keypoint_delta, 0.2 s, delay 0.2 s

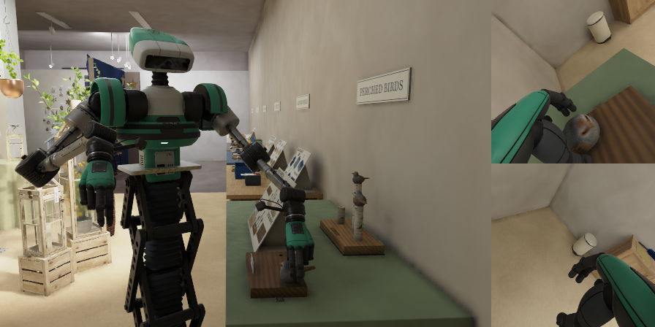R -338 244 857, -1 100 0, 29 0 -96, 57, tips 15 11 125, 24 83 126, 6 83 125, -10 40 66, -21 39 59. L 135 443 995, 0 100 1, -6 -1 100, 72, tips 15 -3 124, 23 -90 125, 6 -90 125, -10 -40 66, -22 -39 59. Base. Camera 1309, 0 13 99, 100 0 0

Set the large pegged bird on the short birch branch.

R500500500499500505502500497t500500500m500500500r500501499l500500499 L500510502501500503502499494t500499500i500500500m500500500r500500500l500500500
